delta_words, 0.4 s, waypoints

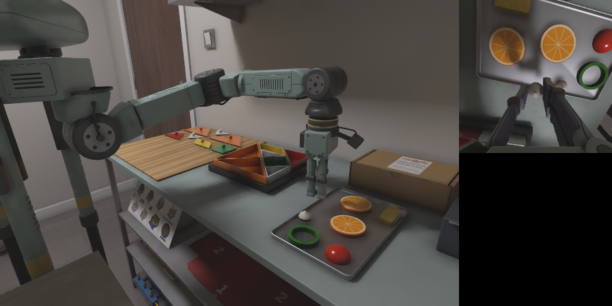R 200 304 583, 0 100 0, -59 0 -81, 27. Base. Camera 369, -2 33 94, 100 6 0

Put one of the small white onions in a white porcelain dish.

R left 43 up 28 away 88 cw 1 close 1 B500500500
